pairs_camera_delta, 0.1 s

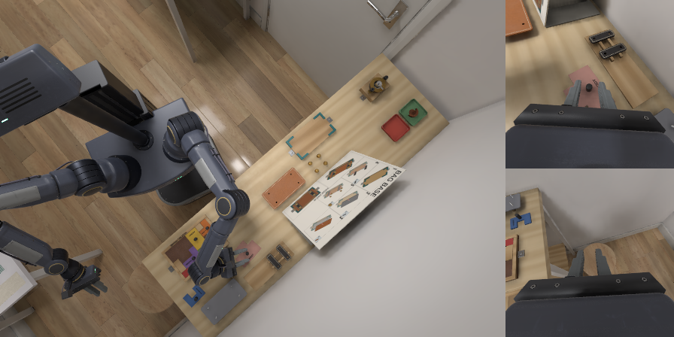R -593 477 1097, 35 72 61, -88 47 -5, 21. L -33 366 1185, 73 -8 68, 19 98 -10, 32. Base. Camera 1256, 1 -10 -100

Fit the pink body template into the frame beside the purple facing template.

R: position x=+0 y=+0 z=+0 | L: position x=+7 y=+1 z=+14 rotation rx=+0.0 ry=+0.0 rz=+0.0 | base forward=+0 left=+0 turn_left=+0.0
